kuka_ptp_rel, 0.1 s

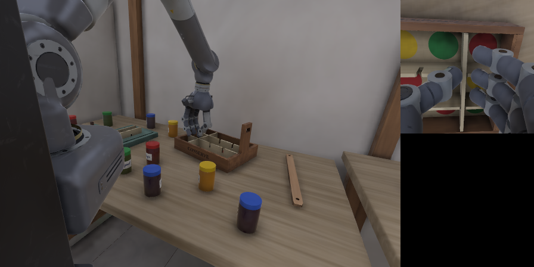R joints 20 40 -14 96 6 52 -102, 579 -274 93, 7 7 -100, 72 68 9, 10, tips 0 -18 176, 30 15 179, 0 15 179, -30 15 178. Torso joints 762. Base. Camera -227 -222 364, 94 -8 -33, -7 -100 5

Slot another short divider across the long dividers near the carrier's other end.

PTP_REL {A1 -0.84, A2 -1.88, A3 -0.29, A4 0.47, A5 -1.18, A6 1.55, A7 0.66}
GRIP(15.3)
